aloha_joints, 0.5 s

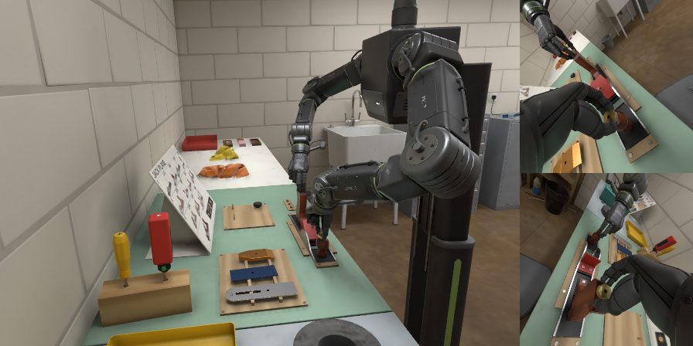R joints 63 60 -108 126 54 -31 -4, 316 -121 985, -1 -2 -100, 20 98 -2, 30, tips 11 18 104, 20 60 105, 5 61 105, -8 34 51, -18 34 46. L joints 19 58 -69 120 54 -39 -28, 281 123 925, 1 1 -100, -14 99 1, 18, tips 12 -24 104, 21 -55 105, 5 -56 105, -8 -34 49, -18 -33 44. Torso joints 925. Base. Camera 420 1017 1357, 4 -96 -27, -100 -3 -3
[0.331, 1.006, -1.211, 2.099, 0.945, -0.682, -0.494, 0.23, 0.012, -0.024, 0.104, 0.021, -0.055, 0.105, 0.005, -0.056, 0.105, -0.008, -0.034, 0.049, -0.018, -0.033, 0.044, 1.093, 1.048, -1.884, 2.198, 0.945, -0.539, -0.064, 0.37, 0.011, 0.018, 0.104, 0.020, 0.060, 0.105, 0.005, 0.061, 0.105, -0.008, 0.034, 0.051, -0.018, 0.034, 0.046, 0.925, 0.000, 0.000, 0.000]

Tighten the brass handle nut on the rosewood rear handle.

[0.709, 0.793, -1.441, 1.848, 1.517, -1.220, -1.600, 0.05, 0.014, -0.036, 0.101, 0.019, -0.049, 0.103, 0.005, -0.050, 0.103, -0.008, -0.034, 0.048, -0.018, -0.034, 0.044, 1.304, 0.761, -1.970, 1.883, 1.903, -0.989, -1.596, 0.39, 0.012, 0.018, 0.105, 0.020, 0.061, 0.105, 0.005, 0.061, 0.106, -0.008, 0.033, 0.055, -0.017, 0.033, 0.049, 0.924, 0.000, 0.000, 0.000]
